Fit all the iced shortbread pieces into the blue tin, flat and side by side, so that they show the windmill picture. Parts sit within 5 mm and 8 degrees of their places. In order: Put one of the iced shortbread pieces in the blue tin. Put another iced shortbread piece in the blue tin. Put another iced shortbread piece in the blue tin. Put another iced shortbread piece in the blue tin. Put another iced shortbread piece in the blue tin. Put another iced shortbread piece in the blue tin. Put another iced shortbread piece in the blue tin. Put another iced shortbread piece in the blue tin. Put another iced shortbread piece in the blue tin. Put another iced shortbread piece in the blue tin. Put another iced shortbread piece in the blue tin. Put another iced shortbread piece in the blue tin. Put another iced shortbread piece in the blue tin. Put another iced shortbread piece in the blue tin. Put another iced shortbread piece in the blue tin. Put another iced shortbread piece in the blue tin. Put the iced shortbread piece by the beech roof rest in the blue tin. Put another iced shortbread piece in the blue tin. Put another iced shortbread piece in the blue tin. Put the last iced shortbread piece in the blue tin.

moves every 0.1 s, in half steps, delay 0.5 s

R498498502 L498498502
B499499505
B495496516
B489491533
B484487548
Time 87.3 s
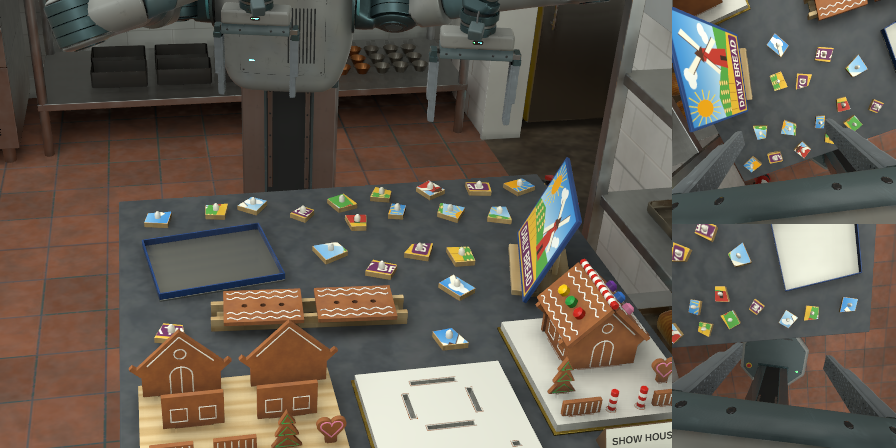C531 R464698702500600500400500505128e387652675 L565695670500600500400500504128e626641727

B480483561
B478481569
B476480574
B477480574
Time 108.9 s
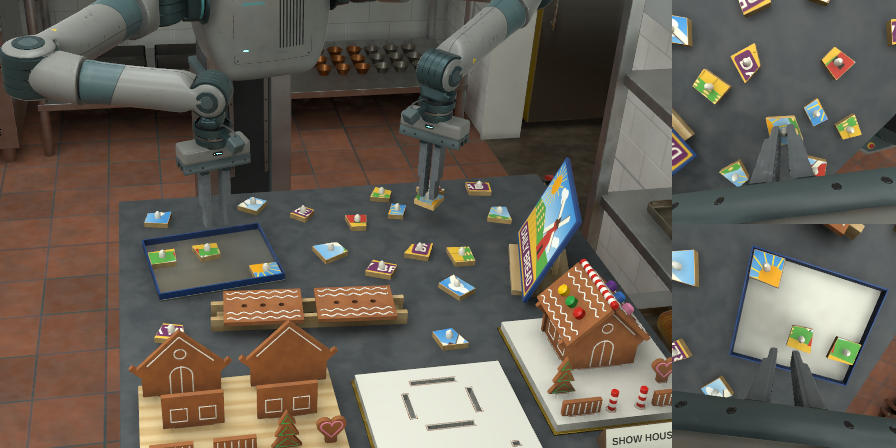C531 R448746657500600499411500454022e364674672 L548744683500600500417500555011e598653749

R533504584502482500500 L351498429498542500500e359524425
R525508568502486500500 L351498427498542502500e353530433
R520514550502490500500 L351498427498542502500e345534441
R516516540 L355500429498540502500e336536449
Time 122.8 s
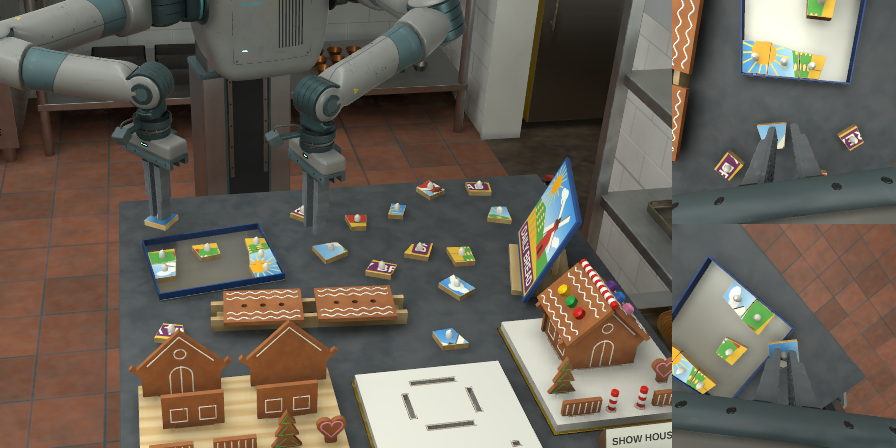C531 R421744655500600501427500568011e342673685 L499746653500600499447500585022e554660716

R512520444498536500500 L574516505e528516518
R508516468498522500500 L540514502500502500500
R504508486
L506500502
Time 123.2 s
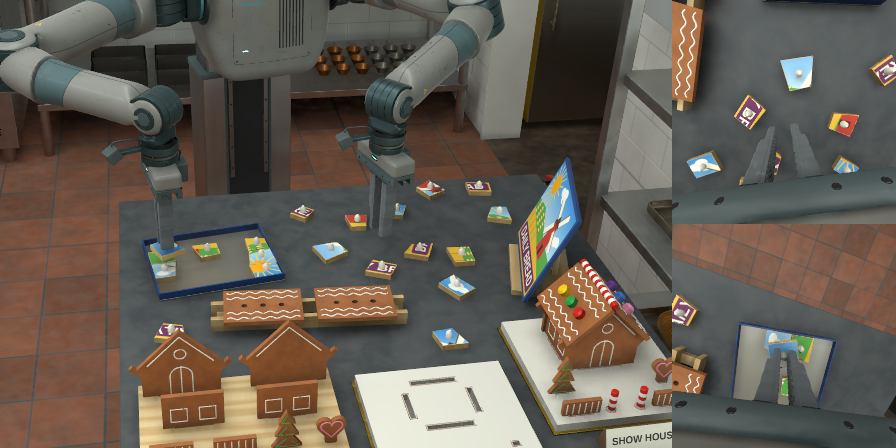C531 R427744630500600501470499595011e356673676 L529746653499600500452500587022e573661725

hold
hold
R502498502498500500500
R502500502 L500500504
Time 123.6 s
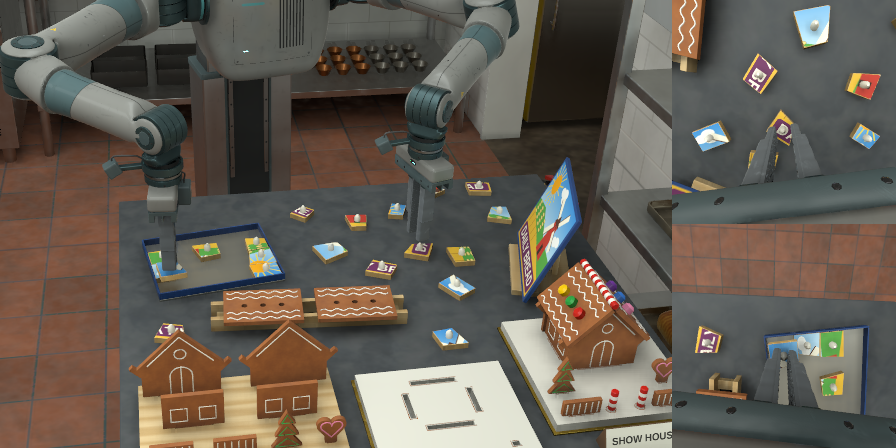C531 R430747618500600501493499600011e364674672 L545748653500600500453500588022e580663730

R500508502 L500506504
R498518502500498500500 L502514504
R498528502 L502522504
R500532502 L502524504
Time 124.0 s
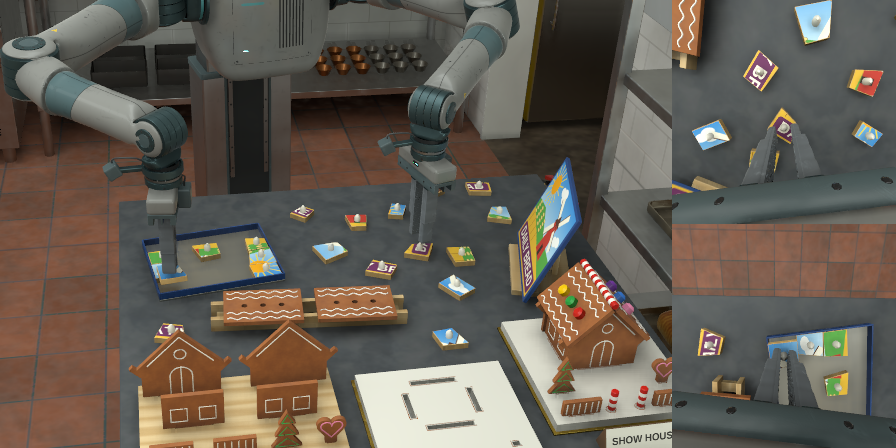C531 R430747618500600501495499600011e364674672 L545749653500600500454500589022e580663730

R500526502 L500522502
R498518500 L500518502
L500512502
R498504502500500500511 L502506504500500500487
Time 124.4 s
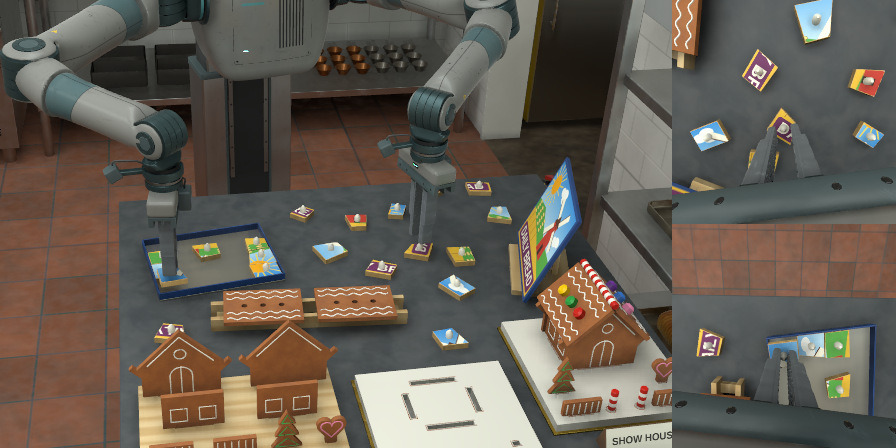C531 R430749617500600500494500600011e364675672 L545750654500600500454500589022e580663730

hold
hold
hold
R502494504 L500494502
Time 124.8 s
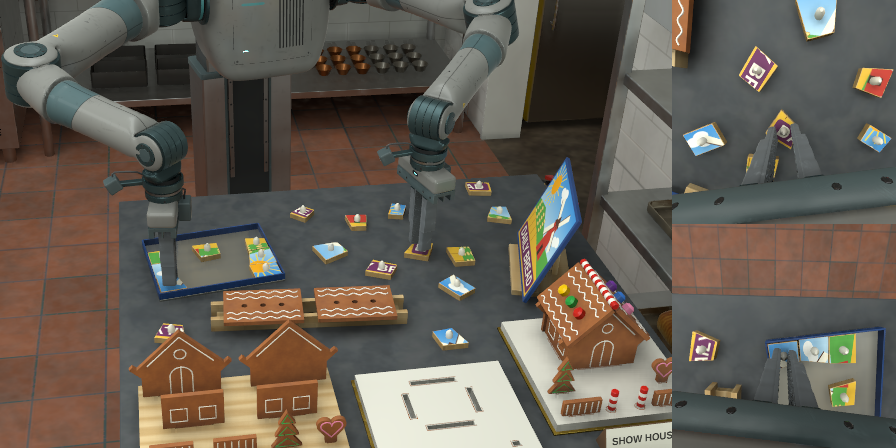C531 R430754617500600500494500600011e364677672 L545754654500600500454500589022e580666729

R502478504 L500480502
R500462502 L498462502498498500500
R494458502 L486448504498490500500
R488464502 L470444508500478500500
R480470500 L444454510500460500500e474470486
R474474498 L420466511500442500500e460466478
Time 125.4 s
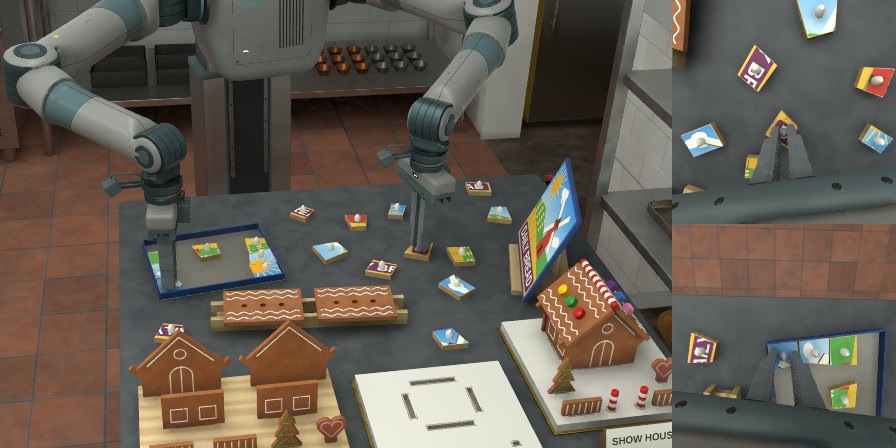C531 R430754617500600500494500600022e364678672 L545755654500600500454500589011e580667729

R466478498 L392482515500422500500e442458469
R460480498 L374490519500406500500e430464463
R456480498 L358496521500394500500e418470459
R456482498 L352496521500388500500e410478457
